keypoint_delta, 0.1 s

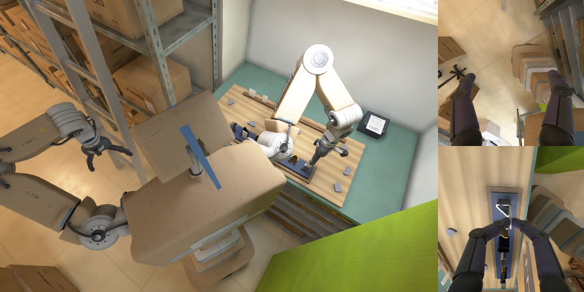R 423 825 433, -2 100 -4, -57 -4 -82, 0, tips 0 -8 145, 0 6 146. L -428 724 378, 0 100 0, 89 0 46, 126, tips 0 75 146, 0 -74 147. Base. Camera 979, 0 85 53, 100 0 0

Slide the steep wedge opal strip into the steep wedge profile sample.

R499506501t500513493i500480489 L500500500 B500500500
